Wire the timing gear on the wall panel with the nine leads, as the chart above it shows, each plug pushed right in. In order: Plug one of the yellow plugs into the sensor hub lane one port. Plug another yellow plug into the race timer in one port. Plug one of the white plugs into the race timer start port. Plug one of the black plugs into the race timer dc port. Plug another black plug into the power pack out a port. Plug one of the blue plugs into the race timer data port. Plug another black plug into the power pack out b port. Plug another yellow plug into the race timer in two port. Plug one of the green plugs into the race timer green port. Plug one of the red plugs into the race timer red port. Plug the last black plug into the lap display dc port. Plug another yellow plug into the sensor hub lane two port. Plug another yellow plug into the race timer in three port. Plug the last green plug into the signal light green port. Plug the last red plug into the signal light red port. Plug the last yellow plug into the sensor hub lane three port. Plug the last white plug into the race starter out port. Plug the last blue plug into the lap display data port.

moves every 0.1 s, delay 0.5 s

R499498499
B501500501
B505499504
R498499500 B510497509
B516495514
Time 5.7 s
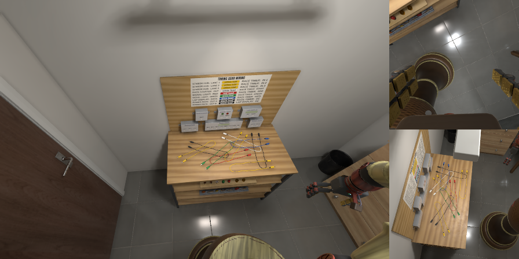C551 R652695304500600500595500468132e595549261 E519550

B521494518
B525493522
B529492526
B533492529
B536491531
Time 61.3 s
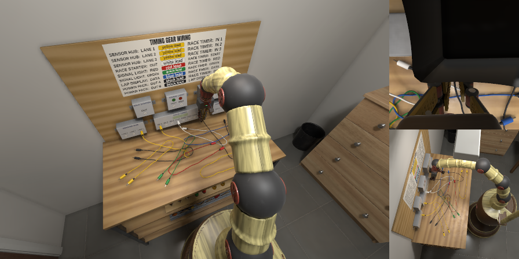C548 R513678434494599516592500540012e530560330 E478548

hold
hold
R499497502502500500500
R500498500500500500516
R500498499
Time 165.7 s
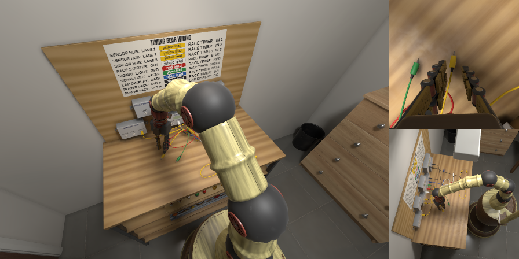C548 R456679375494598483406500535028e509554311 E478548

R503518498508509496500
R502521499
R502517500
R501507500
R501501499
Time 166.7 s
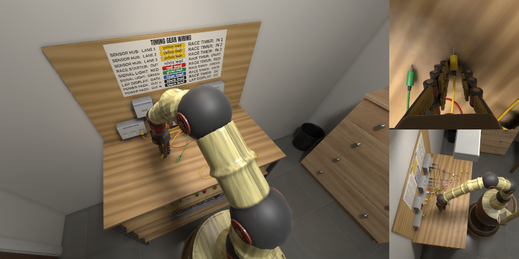C548 R458689374500600500414500551022e507554307 E478548

hold
hold
hold
hold
hold
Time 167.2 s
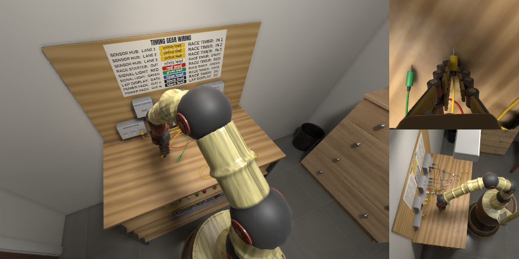C548 R458689374500600500414500551013e507554307 E478548

R501492499
R500486499499501500500
R497479498499506501500
R494475496498512502500
R489474495496520504500
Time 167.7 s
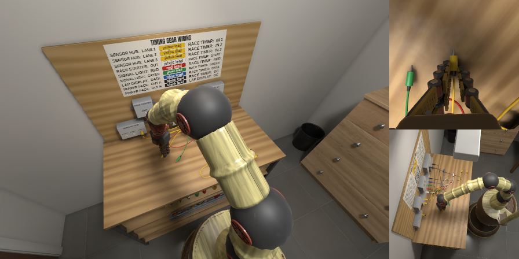C548 R458689374500600500414500551012e507554307 E478548

R485477494494527505500
R481482492494531506500
R476485491495532506500
R469488488497528506500
R464490487498522505500
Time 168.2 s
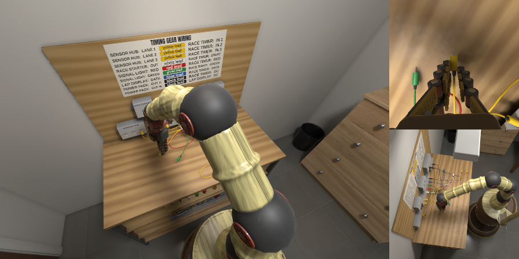C548 R455680373498600499421499561012e508552305 E478548

R464494487499513504500
R469497489
R478500492
R486500495
R494498497
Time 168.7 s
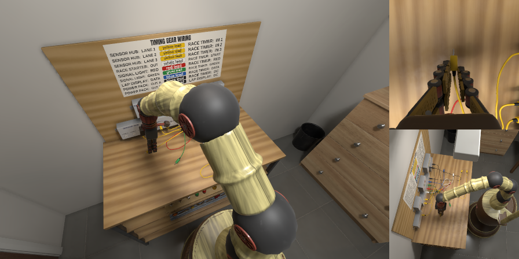C548 R442673368486599495463500593012e508549302 E478548

hold
R501498499
hold
hold
R500493500499501500500
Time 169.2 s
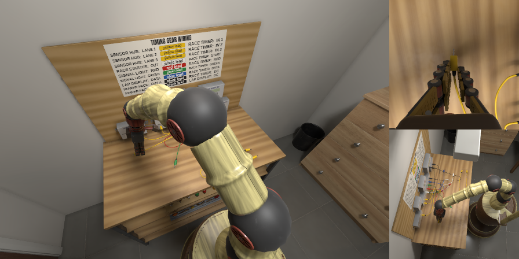C548 R429672364484599495470500596012e503551301 E478548

R500487500499503501500
R499484501500511502500
R498486502500520503500
R496488504500527504500
R495491506500532505500
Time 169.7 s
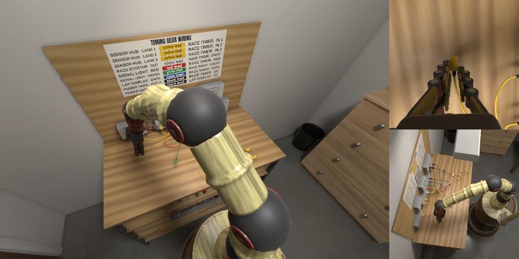C548 R429672364483599495470500596012e503551301 E478548

R494493508500535505500
R494495509501536505500
R493497511502536505500
R493499512503536505500
R491501514503537504500
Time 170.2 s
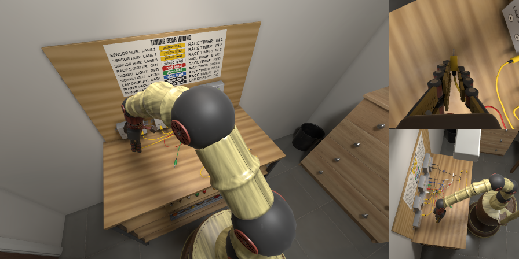C548 R427666366478598501503500600012e505548298 E478548

R490505516504536504500
R489512522504533503500
R488518525504528502500
R488522526503518502500
R490522522502507501500
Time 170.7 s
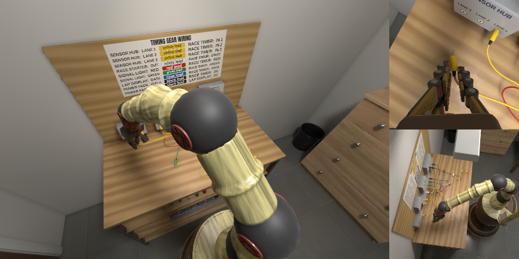C548 R423665372476595519564500577012e506547295 E478548

R495518516
R498512510
R500505504
R500500501
hold
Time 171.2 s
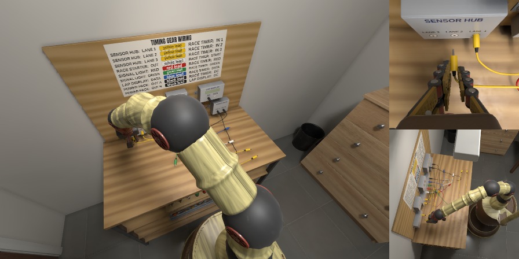C548 R416674384486593533592500539012e496554300 E478548

hold
hold
R501498501
R500498503500501501500
R499499505
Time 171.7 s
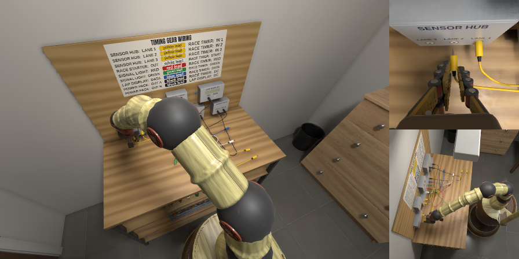C548 R415679388486593534592500539012e492559305 E478548

R499499505
R499498505
R499497505501500500500
R499498504
R499498504
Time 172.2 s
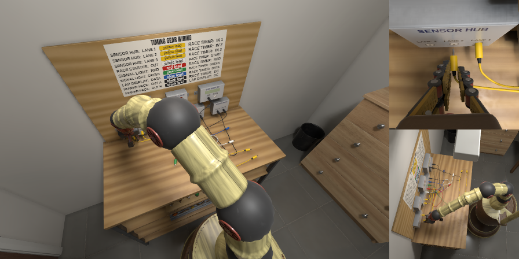C548 R414679389485593534592500539012e491559305 E478548

R498498505
hold
R499498502501500501500
hold
hold
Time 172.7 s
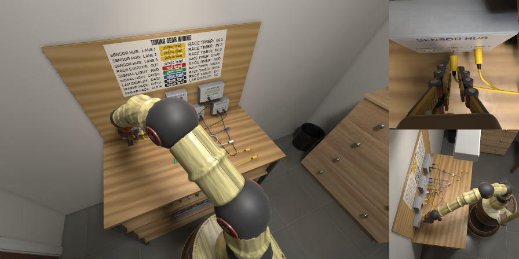C548 R413679391486593535592500539012e490560307 E478548

R500497501
R499496503499499500500
R498496505
R497496506
R497496507502500501500
R497496508
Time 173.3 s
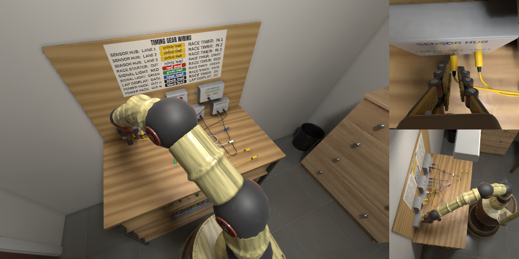C548 R413679392486593535592500538012e490561307 E478548

R497496507
hold
hold
R499497502501500501500
R500498500500500500516
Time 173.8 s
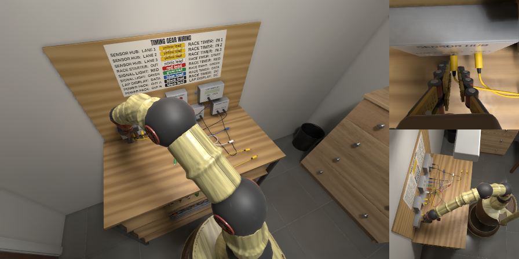C548 R412679394487593533592499539012e489562309 E478548

R500498499
hold
hold
hold
hold
